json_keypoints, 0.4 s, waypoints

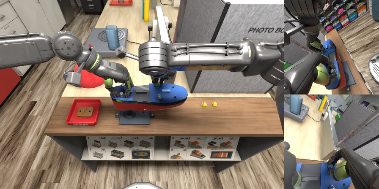R 475 -59 1005, 4 -1 -100, 89 -45 4, 10, tips 11 35 124, 24 58 125, 6 61 126, -10 43 56, -22 41 51. L 425 76 1004, -1 -4 -100, -17 98 -4, 10, tips 17 -35 124, 24 -61 126, 6 -59 125, -10 -43 56, -22 -41 51. Base. Head 0 50. Camera 100 0 1387, 64 0 -77, 0 -100 0
{"right": {"points": [470.4, -58.4, 1124.6, 461.8, -52.6, 1004.1, 488.5, -66.0, 1005.3], "thumb": [11.3, 34.5, 123.6], "index": [23.9, 57.9, 124.7], "middle": [6.1, 61.0, 125.7], "ring": [-9.9, 43.2, 55.7], "little": [-21.8, 41.5, 50.9]}, "left": {"points": [425.4, 81.3, 1124.4, 421.9, 91.4, 1003.9, 427.1, 61.5, 1005.1], "thumb": [16.5, -34.8, 123.8], "index": [23.5, -60.9, 125.7], "middle": [5.6, -59.5, 124.8], "ring": [-9.6, -42.5, 56.0], "little": [-21.8, -41.4, 50.9]}, "base": [0.0, 0.0, 0.000], "head": [-0.001, 0.872]}

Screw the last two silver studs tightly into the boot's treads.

{"right": {"points": [474.7, -54.4, 1122.9, 473.1, -48.9, 1002.6, 478.5, -68.3, 1003.3], "thumb": [21.2, 54.8, 116.4], "index": [21.9, 50.2, 121.7], "middle": [5.1, 48.0, 119.7], "ring": [-10.0, 43.4, 55.5], "little": [-21.0, 40.6, 51.8]}, "left": {"points": [425.9, 82.1, 1124.3, 423.6, 87.4, 1004.0, 425.3, 67.5, 1004.8], "thumb": [14.5, -53.0, 117.3], "index": [21.3, -46.5, 120.7], "middle": [5.5, -49.9, 121.1], "ring": [-9.7, -42.8, 56.0], "little": [-21.3, -41.0, 51.2]}, "base": [0.1, 0.0, 0.000]}
